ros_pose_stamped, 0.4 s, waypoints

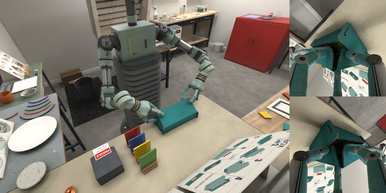R 512 -112 949, 21 71 -68, -18 71 69, 49, tips 0 -31 147, 28 17 147, -28 16 146. L 513 117 949, 20 -71 -67, 18 70 -69, 45, tips 0 29 145, 28 -18 146, -26 -15 146. Base. Camera 994 -408 1549, -71 33 -63, 47 88 -7
right_pose: {position: {x: 0.5124, y: -0.1115, z: 0.9487}, orientation: {x: -0.043, y: 0.914, z: 0.381, w: 0.130}}
right_gripper: {position: 0.0487}
right_thumb: {thumb_x: 0.0000, thumb_y: -0.0314, thumb_z: 0.1467}
right_index: {index_x: 0.0282, index_y: 0.0175, index_z: 0.1468}
right_middle: {middle_x: -0.0280, middle_y: 0.0164, middle_z: 0.1462}
left_pose: {position: {x: 0.5133, y: 0.1168, z: 0.9493}, orientation: {x: 0.043, y: 0.914, z: -0.382, w: 0.128}}
left_gripper: {position: 0.0452}
left_thumb: {thumb_x: 0.0000, thumb_y: 0.0287, thumb_z: 0.1454}
left_index: {index_x: 0.0282, index_y: -0.0178, index_z: 0.1461}
left_middle: {middle_x: -0.0255, middle_y: -0.0155, middle_z: 0.1460}
base: {forward: 0.0000, left: 0.0000, turn_left: 0.000}

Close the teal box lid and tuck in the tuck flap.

right_pose: {position: {x: 0.5152, y: -0.1050, z: 0.9407}, orientation: {x: 0.035, y: 0.916, z: 0.357, w: 0.180}}
right_gripper: {position: 0.0463}
right_thumb: {thumb_x: 0.0000, thumb_y: -0.0324, thumb_z: 0.1467}
right_index: {index_x: 0.0262, index_y: 0.0144, index_z: 0.1459}
right_middle: {middle_x: -0.0276, middle_y: 0.0159, middle_z: 0.1468}
left_pose: {position: {x: 0.5152, y: 0.1128, z: 0.9408}, orientation: {x: -0.035, y: 0.916, z: -0.358, w: 0.177}}
left_gripper: {position: 0.0459}
left_thumb: {thumb_x: 0.0000, thumb_y: 0.0316, thumb_z: 0.1462}
left_index: {index_x: 0.0279, index_y: -0.0159, index_z: 0.1462}
left_middle: {middle_x: -0.0247, middle_y: -0.0137, middle_z: 0.1455}
base: {forward: 0.0001, left: 0.0000, turn_left: 0.000}
